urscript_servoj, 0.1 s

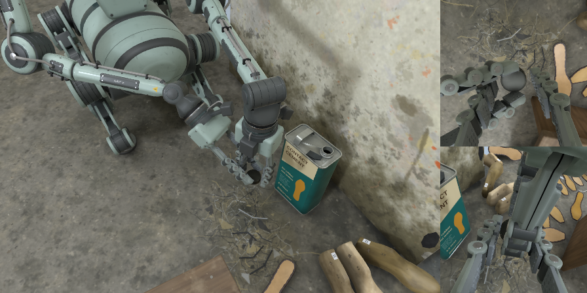R joints 25 11 -56 78 -9 -36 44, 646 66 284, 75 35 -56, 42 -91 0, 34. L joints 42 -13 -3 47 -8 -91 126, 655 70 284, 0 0 -100, 91 42 0, 49. Torso joints 26. Camera 992 -207 915, -55 31 -78, 50 87 -1
servoj([0.4375, 0.2004, -0.9804, 1.3554, -0.1484, -0.6257, 0.7705]) # right
rq_move(181) # right
servoj([0.7370, -0.2277, -0.0458, 0.8271, -0.1390, -1.5831, 2.1930]) # left
rq_move(148) # left
set_torso([0.026])

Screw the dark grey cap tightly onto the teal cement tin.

rq_move(254) # right
rq_move(236) # left
